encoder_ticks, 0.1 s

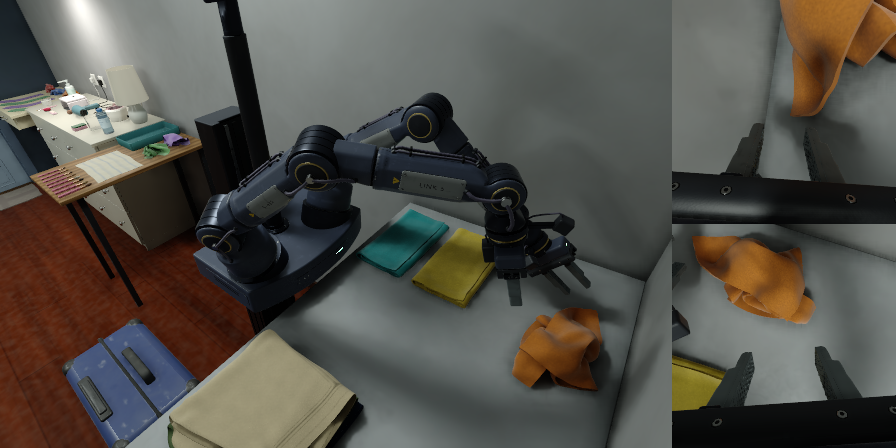R joints -28 61 -5 47 -16 66 7, 653 42 1065, 25 10 -96, 37 -93 0, 60. L joints -9 60 -28 76 -3 -5 -82, 742 271 933, 76 10 -64, -63 -9 -77, 39. Torso joints 574. Base. Camera 743 -542 1600, -56 59 -58, 76 64 -8
1730,2739,1993,2581,1866,2794,2128,60,1941,2736,1731,2912,2019,1986,1111,39,574,0,0,2048

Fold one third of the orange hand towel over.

1730,2739,1993,2580,1866,2794,2129,60,1978,2726,1777,2903,1985,1996,1091,39,574,0,0,2048
